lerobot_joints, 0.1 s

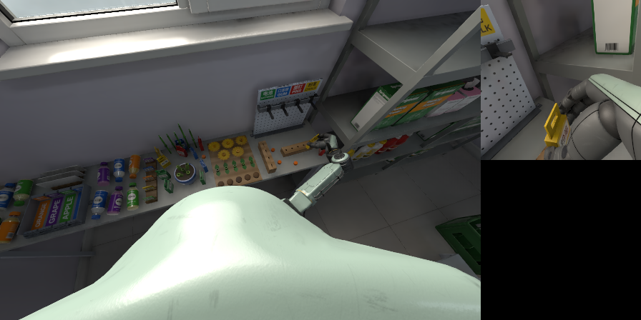R joints 60 26 72 43 -58 8, 577 -496 950, 65 36 -67, 48 -87 -1, 46, tips 19 24 148, 31 89 150, 8 89 150, -14 50 70. Torso joints 716. Base. Camera 96 -10 1679, 50 -7 -87, -14 -99 0
{"j1.pos": 59.9, "j2.pos": 25.6, "j3.pos": 72.4, "j4.pos": 43.1, "j5.pos": -58.1, "j6.pos": 8.3, "grip.pos": 40, "thumb_x.pos": 19.4, "thumb_y.pos": 24.2, "thumb_z.pos": 148.5, "index_x.pos": 30.9, "index_y.pos": 89.1, "index_z.pos": 150.1, "middle_x.pos": 8.1, "middle_y.pos": 89.0, "middle_z.pos": 149.6, "ring_x.pos": -13.8, "ring_y.pos": 49.7, "ring_z.pos": 69.8, "t1.pos": 715.6, "forward.pos": 0.0, "left.pos": 0.0, "turn_left.pos": 0.0}

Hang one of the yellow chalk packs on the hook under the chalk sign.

{"j1.pos": 54.0, "j2.pos": 26.8, "j3.pos": 76.8, "j4.pos": 29.6, "j5.pos": -53.2, "j6.pos": 27.2, "grip.pos": 27, "thumb_x.pos": 19.9, "thumb_y.pos": 28.7, "thumb_z.pos": 148.5, "index_x.pos": 30.8, "index_y.pos": 86.5, "index_z.pos": 149.5, "middle_x.pos": 8.1, "middle_y.pos": 87.4, "middle_z.pos": 149.6, "ring_x.pos": -13.7, "ring_y.pos": 50.1, "ring_z.pos": 68.8, "t1.pos": 715.6, "forward.pos": -0.1, "left.pos": 0.0, "turn_left.pos": 0.0}
